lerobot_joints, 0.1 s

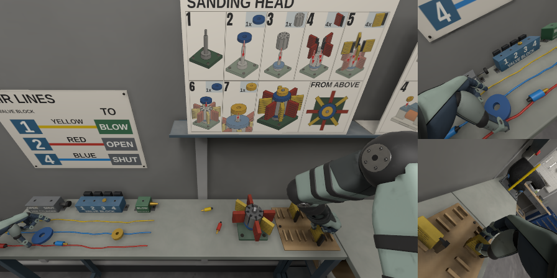R joints 126 11 8 106 50 -7 74, 472 -367 59, 8 1 -100, -1 -100 -1, 10, tips 13 27 105, 21 49 106, 6 50 106, -8 34 55. L joints 94 72 39 44 -2 -54 -60, 473 588 31, 1 -41 -91, -100 1 -1, 50, tips 12 3 105, 13 -82 106, 5 -36 62, -8 -33 55. Torso joints 682. Base. Head 0 35. Camera 142 2 652, 82 0 -57, 0 -100 0
{"right_j1.pos": 126.3, "right_j2.pos": 11.0, "right_j3.pos": 8.1, "right_j4.pos": 106.0, "right_j5.pos": 49.6, "right_j6.pos": -7.3, "right_j7.pos": 74.3, "right_grip.pos": 12, "right_thumb_x.pos": 13.0, "right_thumb_y.pos": 26.8, "right_thumb_z.pos": 104.7, "right_index_x.pos": 20.5, "right_index_y.pos": 49.0, "right_index_z.pos": 106.1, "right_middle_x.pos": 5.6, "right_middle_y.pos": 49.9, "right_middle_z.pos": 105.7, "right_ring_x.pos": -8.3, "right_ring_y.pos": 33.9, "right_ring_z.pos": 55.2, "left_j1.pos": 93.5, "left_j2.pos": 72.0, "left_j3.pos": 39.2, "left_j4.pos": 44.3, "left_j5.pos": -1.6, "left_j6.pos": -53.6, "left_j7.pos": -59.5, "left_grip.pos": 62, "left_thumb_x.pos": 12.5, "left_thumb_y.pos": 3.2, "left_thumb_z.pos": 104.6, "left_index_x.pos": 13.1, "left_index_y.pos": -82.1, "left_index_z.pos": 105.5, "left_middle_x.pos": 5.1, "left_middle_y.pos": -36.3, "left_middle_z.pos": 62.0, "left_ring_x.pos": -8.2, "left_ring_y.pos": -33.5, "left_ring_z.pos": 55.5, "t1.pos": 681.6, "forward.pos": 0.0, "left.pos": 0.0, "turn_left.pos": 0.0, "pan.pos": -0.1, "tilt.pos": 34.9}

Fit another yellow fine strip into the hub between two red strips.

{"right_j1.pos": 126.4, "right_j2.pos": 11.0, "right_j3.pos": 8.1, "right_j4.pos": 106.1, "right_j5.pos": 49.6, "right_j6.pos": -7.4, "right_j7.pos": 74.2, "right_grip.pos": 0, "right_thumb_x.pos": 12.5, "right_thumb_y.pos": 28.4, "right_thumb_z.pos": 104.6, "right_index_x.pos": 19.5, "right_index_y.pos": 46.5, "right_index_z.pos": 105.7, "right_middle_x.pos": 5.5, "right_middle_y.pos": 45.5, "right_middle_z.pos": 105.5, "right_ring_x.pos": -8.3, "right_ring_y.pos": 33.3, "right_ring_z.pos": 54.6, "left_j1.pos": 93.5, "left_j2.pos": 72.0, "left_j3.pos": 39.3, "left_j4.pos": 44.3, "left_j5.pos": -1.6, "left_j6.pos": -53.6, "left_j7.pos": -59.5, "left_grip.pos": 62, "left_thumb_x.pos": 12.3, "left_thumb_y.pos": 3.2, "left_thumb_z.pos": 104.6, "left_index_x.pos": 13.1, "left_index_y.pos": -82.0, "left_index_z.pos": 105.5, "left_middle_x.pos": 5.1, "left_middle_y.pos": -36.4, "left_middle_z.pos": 61.5, "left_ring_x.pos": -8.2, "left_ring_y.pos": -33.5, "left_ring_z.pos": 55.6, "t1.pos": 681.6, "forward.pos": -0.2, "left.pos": 0.0, "turn_left.pos": 0.0, "pan.pos": -0.2, "tilt.pos": 34.9}
